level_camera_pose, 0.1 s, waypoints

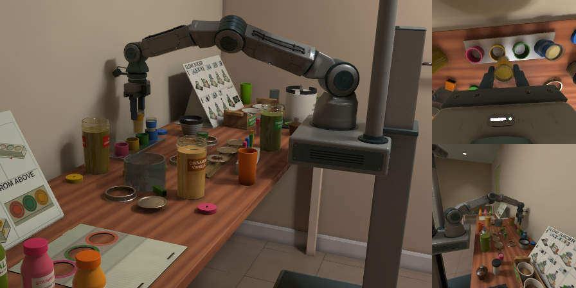R -269 435 1842, 0 100 1, 36 -1 93, 41. Base. Camera 569, 1 28 96, 100 -3 0
R433609711500600501536499593041 B500500500

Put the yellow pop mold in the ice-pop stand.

R429610708498600501536500593037
